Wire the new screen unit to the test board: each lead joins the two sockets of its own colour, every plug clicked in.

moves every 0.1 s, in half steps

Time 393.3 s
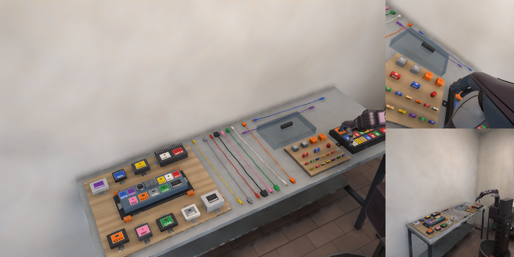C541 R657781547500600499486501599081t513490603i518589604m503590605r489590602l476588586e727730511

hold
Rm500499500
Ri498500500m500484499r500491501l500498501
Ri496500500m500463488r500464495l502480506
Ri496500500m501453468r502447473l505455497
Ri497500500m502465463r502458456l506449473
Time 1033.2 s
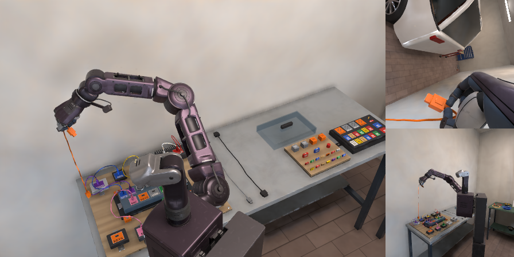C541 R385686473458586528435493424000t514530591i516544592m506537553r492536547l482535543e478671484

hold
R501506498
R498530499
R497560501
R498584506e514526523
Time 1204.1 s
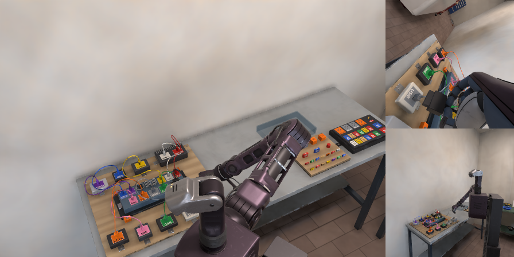C541 R495784485481590540404492472000t514531591i517544592m506538553r491536547l481535542e569698464

R512500523541494511500
R514500523541494511500
R514502523539494510500
R514502523539494510500
R514504523541496511500
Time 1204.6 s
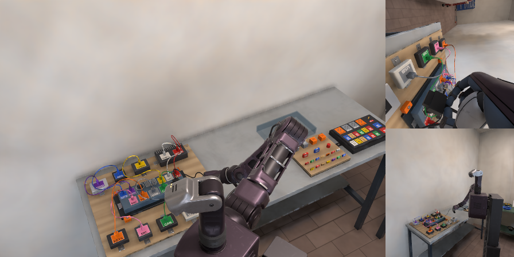C541 R498784492470570565407494464000t514531591i517544592m506538553r491536547l481535542e567697465

R514504523541496511500
R514506523541494511500
R512520523539494508500
R510536520537496510500
R506554513523498505500
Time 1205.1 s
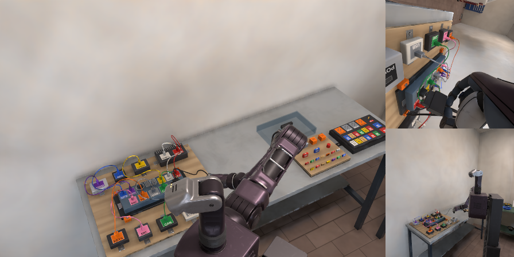C541 R501788498462543582409498459000t514531591i517544592m506538553r491536547l481535542e568706466

R503562505
R500544500
R499518497500500500500
hold
hold
hold
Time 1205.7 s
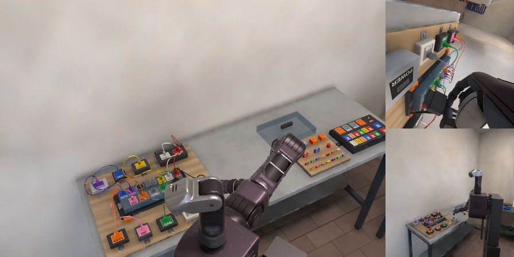C541 R501795499462541583409499458000t514531591i517544592m506538553r491536547l481535542e569716467

R498502499
R498504499
R495520503498504508500
R494538506494510517500
R493550508491512520500
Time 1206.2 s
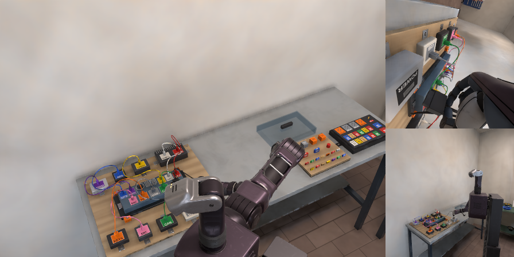C541 R501799500462540583408491462000t514531591i517544592m506538553r491536547l481535542e569721467

R493548508492512518500
R494530504
hold
hold
R498500499500500500500
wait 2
R501504498
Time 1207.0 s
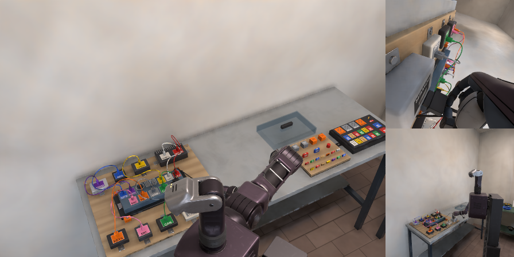C541 R500805501463540584407484466000t514531591i517544592m506538553r491536547l481535542e568730466

R501508498500502500500
R501510496
R502510494
R503506490
R504504489
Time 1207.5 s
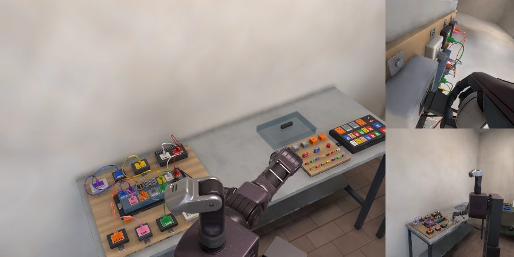C541 R501806500464540584407484467000t514531591i517544592m506538553r491536547l481535542e568731466

R504506489t502508496i500493495
R504508489t502509496i500492495
Rt503510495i502490494
Rt503511494i501489493
Rt503512493i501488492
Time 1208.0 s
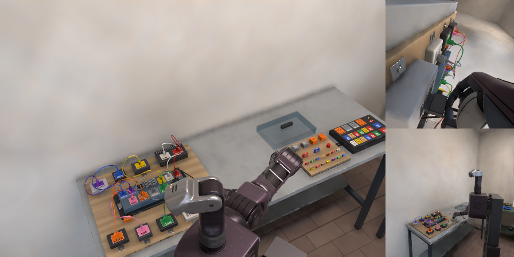C541 R501806499464540584407484467000t512531591i516544592m506538553r491536547l481535542e568731466

Rt504513493
Ri502488492
R501508498500500500500
R501514496501500504500
R501522496
R503528497
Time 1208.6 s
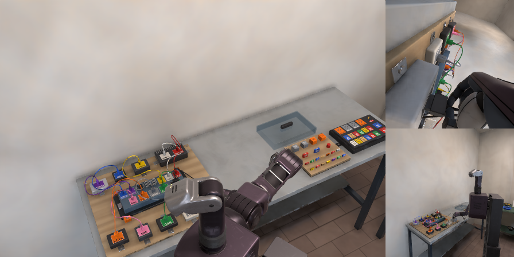C541 R501807499462538585407482467000t511532590i516545592m506538553r491536547l481535542e568733465

R504528499498500499500
hold
hold
hold
hold
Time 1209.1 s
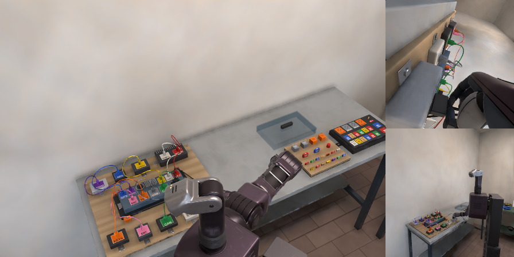C541 R501808499462538585407481467000t511533590i516546592m506538553r491536547l481535542e568735465

R501508498t505510493l500500501
R499500497t505506496i502492495m500499503r500500501l501499502
R497500497t504498499i500501498m500500505r500499505l501499504
Rt503495500i499507500m500498507r500498507l501498506
R499502496t503495500i498508500m500499506
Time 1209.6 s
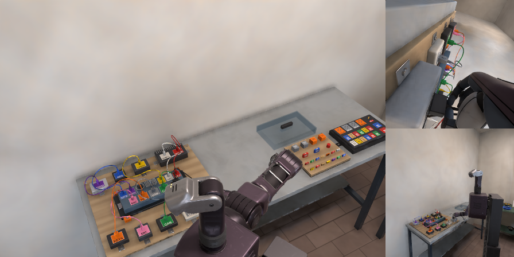C541 R501808499463539584407482467000t513530590i516548591m506537558r491535551l482533546e568734465

Rt503495501m499500505r500499504
Rt503496500i499502500l500500502
hold
Ri500499500
R500502500t502503501i501495500
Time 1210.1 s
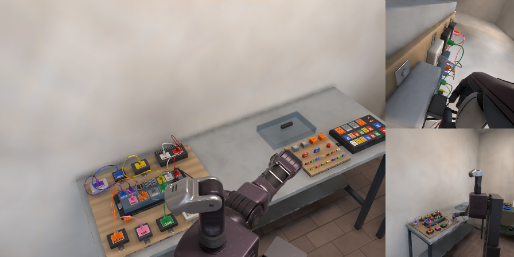C541 R501808499463539584407482467007t514526590i515553592m505536562r491534555l482533550e568734465

R502500501t501504501
R501498503i500495500
Rt500497500i500495500
Rt500496500i500495500
Ri501495500
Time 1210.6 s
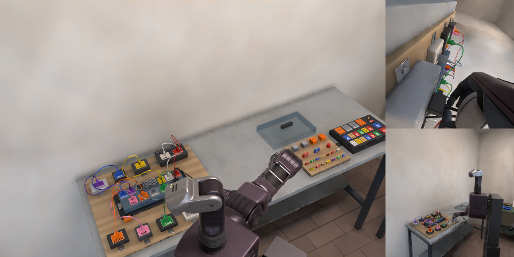C541 R501808499463539584407482467003t514526590i515546592m505536562r491534555l482533550e568733465

Rt501502499i501498498
Rt501507497i501496496m500500498r500500498l500500498
Rt501510495i501493494m501500497l501500498
Rt501509496r500500497
Rt501509496i502492496m500500497l501501498
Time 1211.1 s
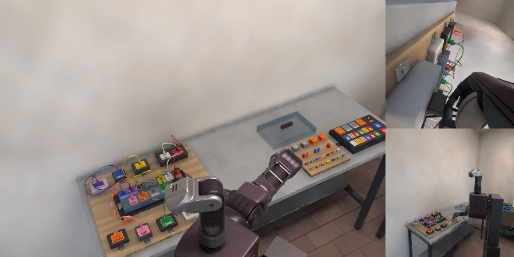C541 R501808499463539584407482467000t515529589i516544590m505537560r491534554l482533548e568733465

R499502497r500500498
R499506497t501510496m500500497r500500498l500500498
R499512497i502491495r500500498l500500498
R498516499m500500497r500500498
R498520499
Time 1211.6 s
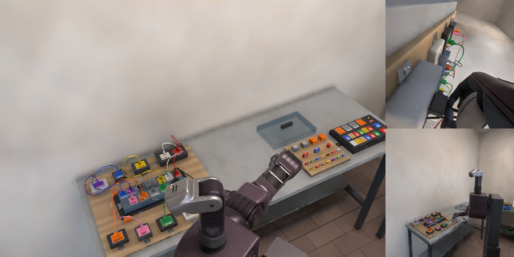C541 R501808499462538584407482467000t513530590i516544591m506537556r492534550l482533545e568734465

Rt503510496m500500498r500501498l500501498
hold
Rm500501498
hold
Rr500501499l500501499
R501512498
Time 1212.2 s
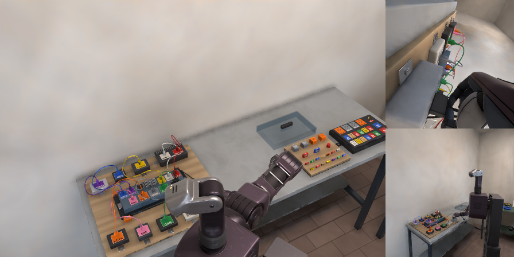C541 R501808499462538585407481467000t512530590i516544591m506538553r492535548l482535543e568735465

R499506497
R499500497
R499494497
R499492497
hold
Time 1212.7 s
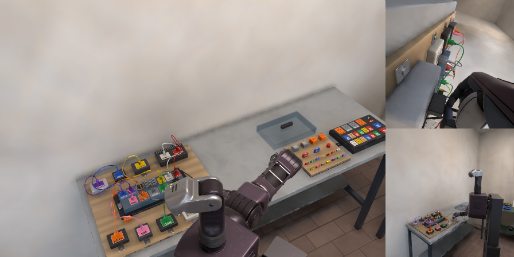C541 R501808499463539584407482467000t514530591i516543591m505538553r492535547l481535543e568733465

hold
Rt502511494i502490494r500501499
Rt502510495i502492495m500500501r500501500l500500501
R499500497t501504497i500499498m500500503r500500503l500500502
Rt500499499i499507500m500499508r500498507l501498505
Rt500497500i499509501m500499505r500499504l501498506
Ri499509501
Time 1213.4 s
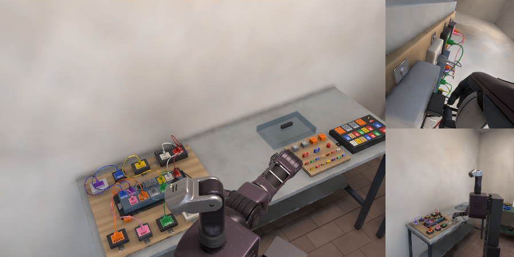C541 R501807499462539584407482467003t514528590i515550592m506537559r492535552l482533548e568733465

R499502497i499504500m500500502r500500502l500499502
Ri500501500m500500503l500500501
Rl500500501
Rr500500502
R501496490
R508488475
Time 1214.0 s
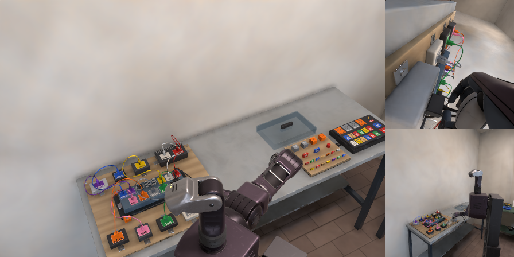C541 R501807498463539584407482467006t514526591i515553592m506536562r492534555l482533550e568733465

R514474464
R515464465
R510446474
R504428487
R499420496
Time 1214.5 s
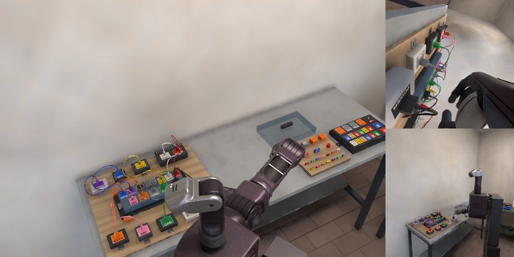C541 R504794492463539584407482467006t514526591i515553592m506536562r492534556l482533550e569721467

R498428499
R498448499
R499476497
hold
R498500499
hold
R498498499t500494500i499506500
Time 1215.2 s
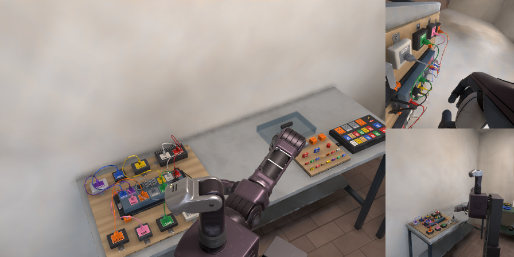C541 R504786492463539584407482467006t514526591i515553592m506536562r492534556l482533550e568710467

R499490497t499484501i498518501
R499480497t499479507i498522507
R499470497t499483506
R498462499
R498458499
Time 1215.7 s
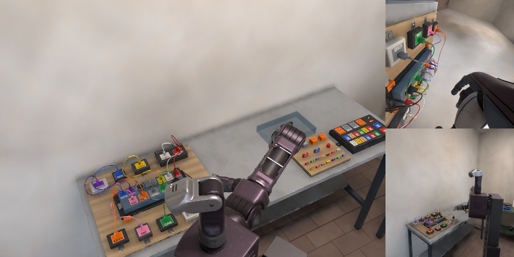C541 R504780492462539584407482467040t513504597i513576599m506537562r492534556l482533550e567704467

R498458499
R499456497
R497456497
R496456499
R498458499
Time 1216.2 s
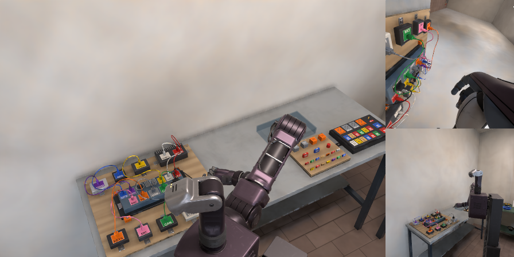C541 R504769492463539584407482467041t513503597i513576599m506537562r492534556l482533550e565692465

R498456499
R499456497
R499458497
R498464499
R498470499
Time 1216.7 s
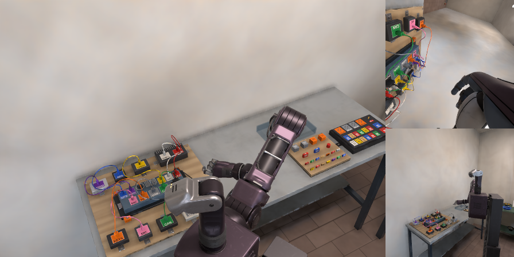C541 R504759492463539584407482467041t513503597i513576599m506537562r492534556l482533550e563681460

R498476499
R499486497
R499494497
hold
hold
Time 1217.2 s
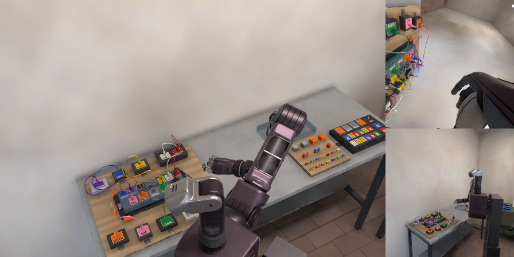C541 R504756492463539584407482467041t513503597i513576599m506537562r492534556l482533550e562678458

hold
hold
hold
hold
hold
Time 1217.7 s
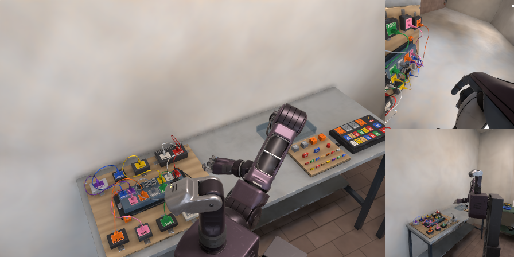C541 R504756492463539584407482467041t513503597i513576599m506537562r492534556l482533550e562678459

hold
hold
hold
hold
hold
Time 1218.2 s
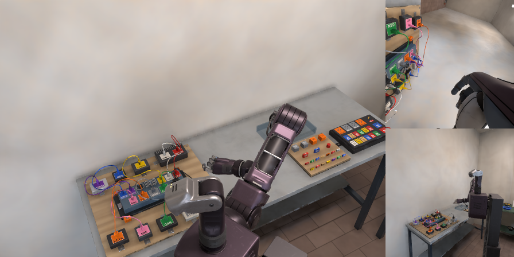C541 R504756492463539584407482467041t513503597i513576599m506537562r492534556l482533550e562678459

done
